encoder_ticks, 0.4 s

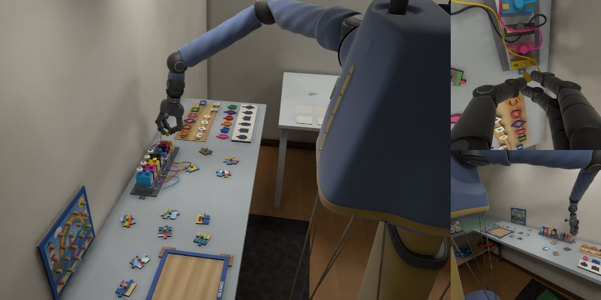R joints 86 59 -116 85 -53 -12 125, 797 -600 894, 22 -15 -97, 96 -14 24, 0, tips 0 -9 174, 15 17 178, -15 0 173. Torso joints 874. Base. Camera 265 1012 1842, 14 -84 -53, -99 -17 1
3032,2721,727,3016,1440,1907,3466,0,0,-9,174,15,17,178,-15,0,173,874,0,0,2048

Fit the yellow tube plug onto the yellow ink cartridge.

3018,2729,735,3038,1472,1888,3474,0,0,17,158,15,-11,165,-15,-14,165,874,0,0,2048
